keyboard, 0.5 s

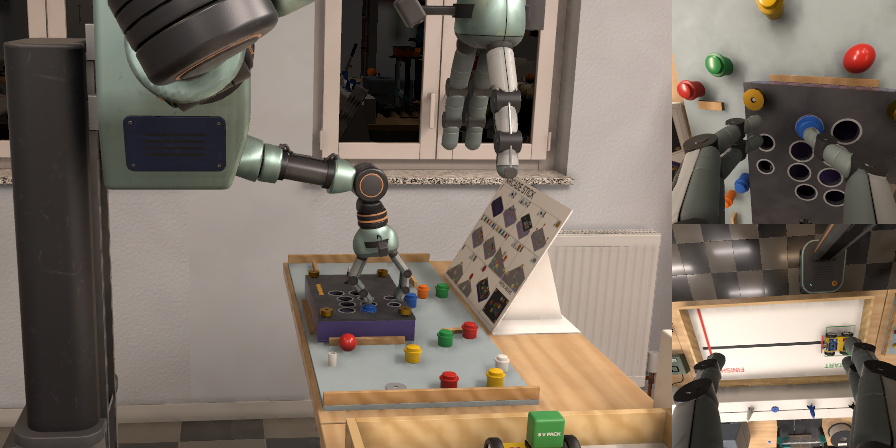R 133 115 795, 0 100 0, -12 0 99, 126, tips 0 -75 146, 12 74 147, -12 74 147. L 107 558 1726, 16 99 2, -98 16 -11, 44, tips 0 30 144, 12 -31 147, -12 -31 146. Base. Camera 649, 1 23 97, 100 -2 0

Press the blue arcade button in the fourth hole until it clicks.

R> d1 w2 L> d8 r16 s17 k1 j8 z24 thumb 0 14 2 index 0 -8 0 middle 0 -9 0
